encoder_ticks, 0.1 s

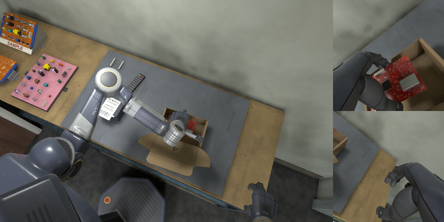R joints 76 76 -64 107 82 -73 1, 483 -290 1133, 12 6 -99, 90 42 14, 52, tips 15 13 125, 24 80 125, 7 80 125, -10 41 66, -22 39 60. L joints 20 92 -108 93 55 -82 111, 530 98 977, 0 0 -100, -87 -50 0, 80, tips 15 -1 125, 23 -95 126, 7 -96 125, -10 -42 56, -22 -42 51. Torso joints 642. Base. Camera 260 -92 1949, 25 28 -93, 75 -66 0
2916,2908,1315,3270,2981,1213,2055,52,15,13,125,24,80,125,7,80,125,-10,41,66,-22,39,60,2281,3098,814,3110,2672,1112,3306,80,15,-1,125,23,-95,126,7,-96,125,-10,-42,56,-22,-42,51,642,0,0,2048

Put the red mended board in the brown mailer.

2916,2908,1316,3270,2982,1213,2055,52,16,13,124,24,81,125,7,80,125,-10,41,66,-22,39,60,2270,3043,780,3084,2616,1137,3330,66,16,-14,125,23,-86,127,7,-89,125,-10,-42,56,-21,-41,51,642,0,0,2048
